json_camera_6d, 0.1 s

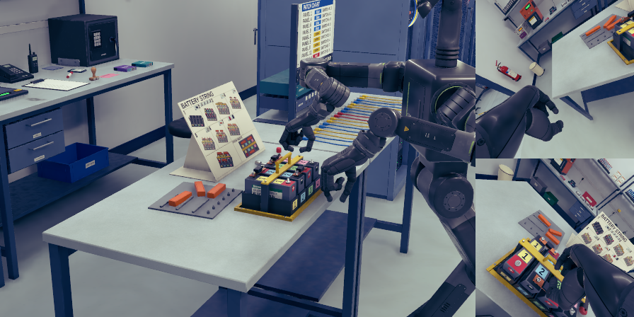R 182 -17 2035, 0 94 33, -95 -10 28, 7, tips 17 31 107, 18 63 108, 7 44 74, -10 40 66, -21 39 59. L 240 94 1608, 0 95 32, 99 4 -11, 6, tips 16 -32 124, 16 -62 126, 6 -43 74, -10 -40 66, -22 -39 59. Base. Camera 792, 0 -95 -31
{"right": {"position": [0.182, -0.017, 2.035], "rotation": [-0.301, 0.312, -0.901, -0.954, -0.100, 0.284], "gripper": 0.007, "thumb": [0.017, 0.031, 0.107], "index": [0.018, 0.063, 0.108], "middle": [0.007, 0.044, 0.074], "ring": [-0.010, 0.040, 0.066], "little": [-0.021, 0.039, 0.059]}, "left": {"position": [0.240, 0.094, 1.608], "rotation": [0.118, -0.315, 0.942, 0.993, 0.038, -0.112], "gripper": 0.006, "thumb": [0.016, -0.032, 0.124], "index": [0.016, -0.062, 0.126], "middle": [0.006, -0.043, 0.074], "ring": [-0.010, -0.040, 0.066], "little": [-0.022, -0.039, 0.059]}, "base": [0.000, 0.000, 0.000]}

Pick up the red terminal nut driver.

{"right": {"position": [0.185, -0.037, 2.047], "rotation": [-0.071, 0.380, -0.922, -0.997, -0.030, 0.064], "gripper": 0.006, "thumb": [0.017, 0.031, 0.107], "index": [0.017, 0.062, 0.107], "middle": [0.007, 0.044, 0.074], "ring": [-0.010, 0.040, 0.066], "little": [-0.021, 0.039, 0.059]}, "left": {"position": [0.240, 0.093, 1.609], "rotation": [0.119, -0.315, 0.942, 0.993, 0.038, -0.112], "gripper": 0.006, "thumb": [0.015, -0.032, 0.124], "index": [0.016, -0.062, 0.126], "middle": [0.006, -0.043, 0.074], "ring": [-0.010, -0.040, 0.066], "little": [-0.021, -0.039, 0.059]}, "base": [0.000, 0.000, 0.000]}
